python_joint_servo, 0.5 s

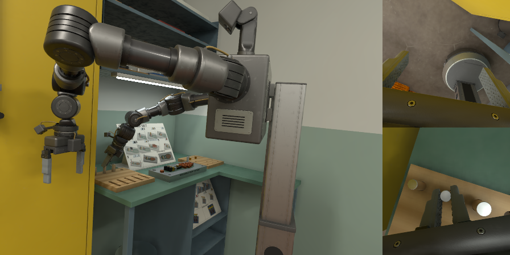R joints 79 8 -110 52 -41 -12 -58, 742 -109 70, 49 12 -87, 24 -97 0, 15. L joints 102 45 -119 100 -69 5 143, 520 362 170, 0 0 -100, 0 -100 0, 110. Torso joints 867. Base. Camera -79 934 409, 32 -94 -9, -94 -33 8
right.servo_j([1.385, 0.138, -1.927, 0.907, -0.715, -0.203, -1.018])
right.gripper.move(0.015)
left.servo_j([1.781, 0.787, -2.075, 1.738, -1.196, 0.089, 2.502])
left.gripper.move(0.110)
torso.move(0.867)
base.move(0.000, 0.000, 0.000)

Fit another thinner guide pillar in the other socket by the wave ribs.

right.servo_j([1.508, 0.294, -1.892, 1.253, -0.860, -0.329, -0.810])
right.gripper.move(0.000)
left.servo_j([1.779, 0.785, -2.075, 1.740, -1.194, 0.085, 2.505])
torso.move(0.868)
